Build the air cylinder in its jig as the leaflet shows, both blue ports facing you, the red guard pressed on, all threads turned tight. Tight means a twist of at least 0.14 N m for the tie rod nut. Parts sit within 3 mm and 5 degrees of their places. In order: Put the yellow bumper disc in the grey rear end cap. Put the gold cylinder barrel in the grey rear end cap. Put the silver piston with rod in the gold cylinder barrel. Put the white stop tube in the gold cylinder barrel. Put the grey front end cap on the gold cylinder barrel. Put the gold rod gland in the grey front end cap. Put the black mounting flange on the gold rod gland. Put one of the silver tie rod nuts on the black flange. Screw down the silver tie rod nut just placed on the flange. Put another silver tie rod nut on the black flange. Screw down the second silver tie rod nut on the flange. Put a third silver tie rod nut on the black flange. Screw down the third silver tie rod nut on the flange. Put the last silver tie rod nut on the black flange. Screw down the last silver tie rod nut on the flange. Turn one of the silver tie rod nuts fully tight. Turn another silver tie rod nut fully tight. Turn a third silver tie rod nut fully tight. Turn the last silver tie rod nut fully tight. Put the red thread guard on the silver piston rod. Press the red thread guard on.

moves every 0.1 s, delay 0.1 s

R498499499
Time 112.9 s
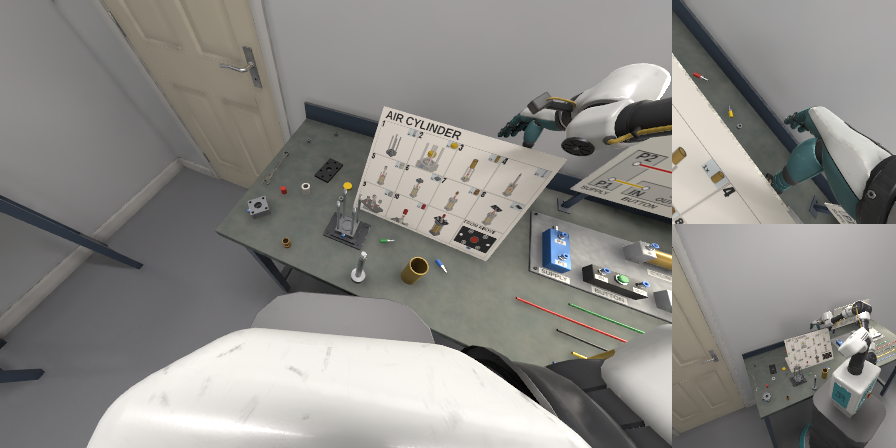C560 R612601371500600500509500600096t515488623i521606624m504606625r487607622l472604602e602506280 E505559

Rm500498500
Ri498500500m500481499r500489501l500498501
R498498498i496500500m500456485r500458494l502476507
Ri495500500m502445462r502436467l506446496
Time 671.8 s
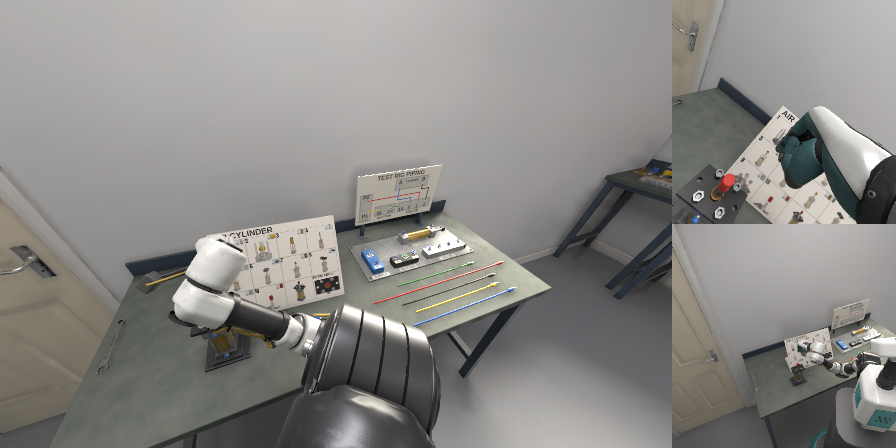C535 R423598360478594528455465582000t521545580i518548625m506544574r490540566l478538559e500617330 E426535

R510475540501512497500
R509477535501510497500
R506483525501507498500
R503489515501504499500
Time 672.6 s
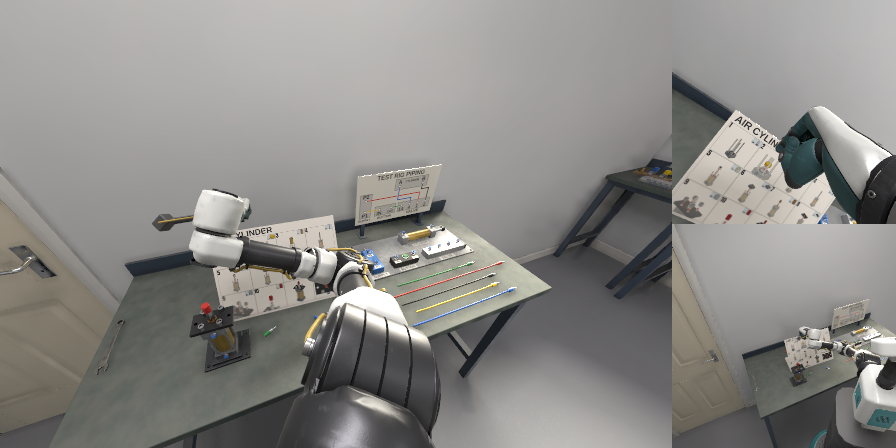C535 R429587379489594532469466589000t521545580i518548625m506544574r490540566l478538559e506598347 E426535

hold
hold
hold
R498499497
hold
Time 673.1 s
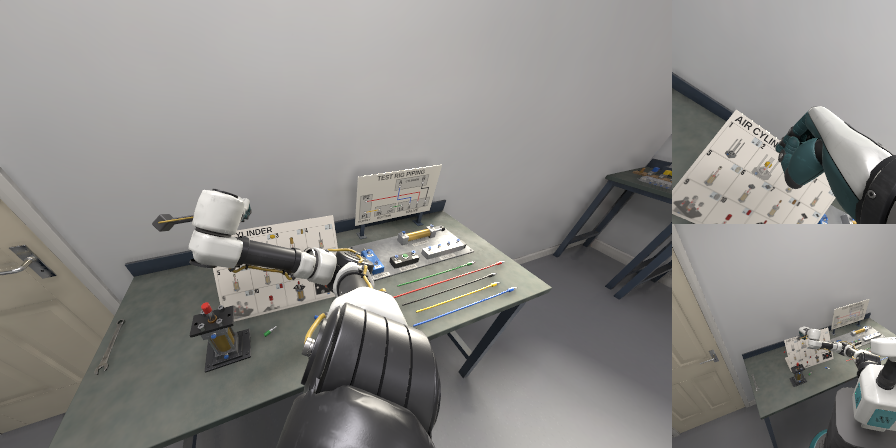C535 R429587379489594532468466589000t521545580i518548625m506544574r490540566l478538559e506598347 E426535

hold
hold
Ri500501500
Rt499500508i499509502m500500504r500500501
R498498498t498491529i499528505m499504522r500499513l500499506
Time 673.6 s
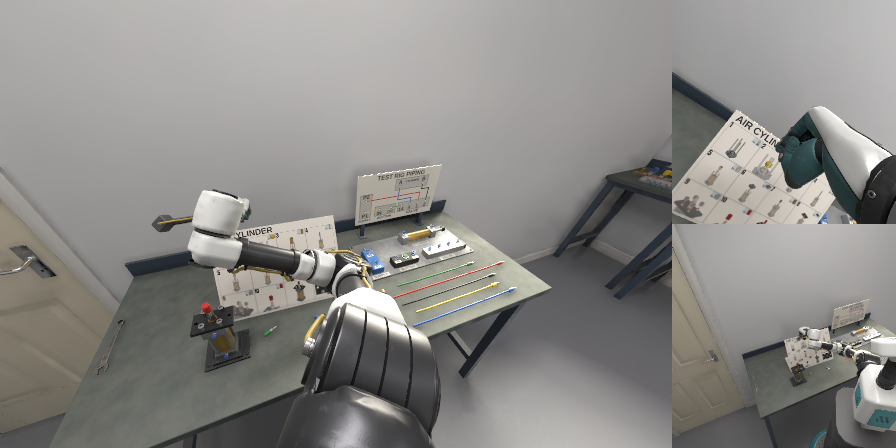C535 R429587379489594532468466589000t521545580i518548624m506544574r490540566l478538559e506599347 E426535

Rt495467542i501545502m498526543r499508537l500501527
Rt495449534i503543499m497552545r498544553l497525546
Rt496453515i504532495m498552527r498561541l493555540
Ri503516496m500537508r499552517l494563515
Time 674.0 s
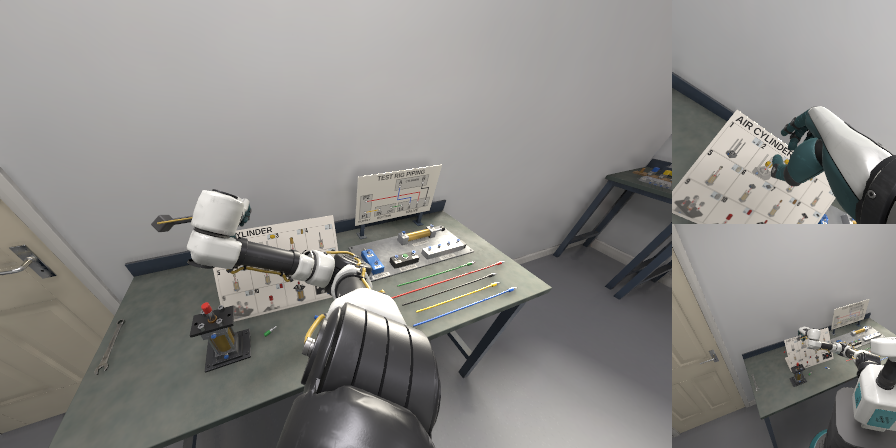C535 R429587379489594532468466589046t517517623i518590628m504567618r489548605l477540588e505599346 E426535

Rt500489498m501518500r500528501l498539498
Rr500513498l500518493
Rl500507497
Rt500499500r500504499l500504498
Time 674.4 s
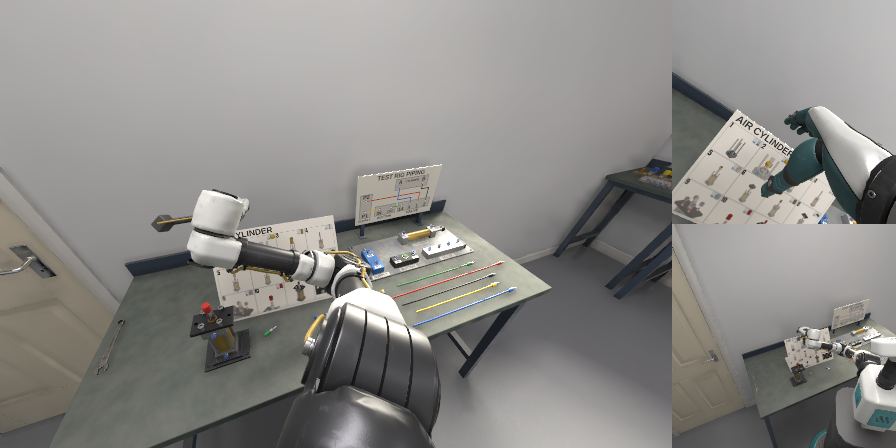C535 R429587379489594532468466589096t515488623i521606624m504606626r488604622l472602604e505599346 E426535

hold
hold
hold
hold
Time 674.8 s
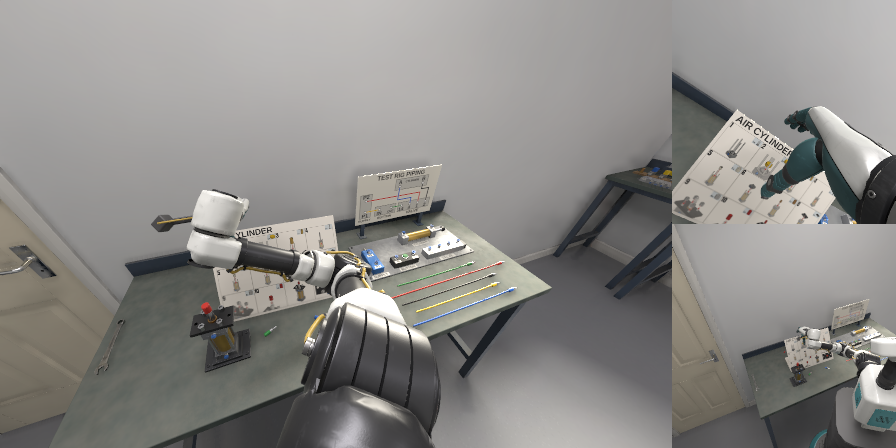C535 R429587379489594532468466589096t515488623i521606624m504606626r488607622l472604602e505599346 E426535

hold
hold
hold
hold
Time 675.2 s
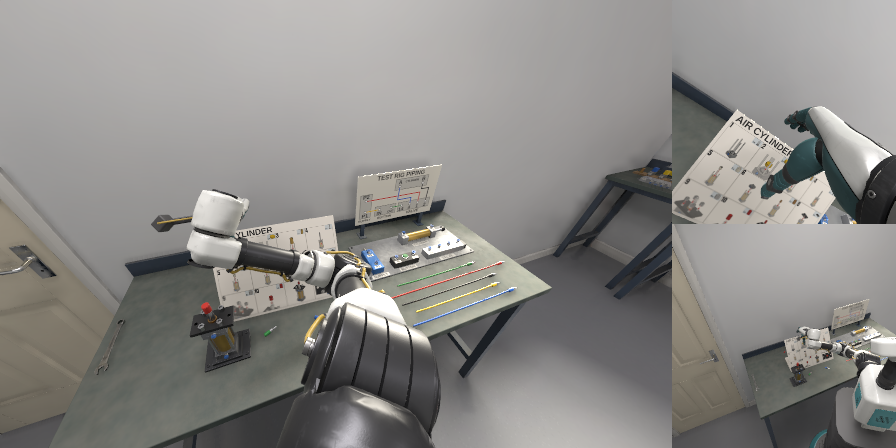C535 R429587379489594532468466589096t515488623i521606624m504606626r488607622l472604602e505599346 E426535

done
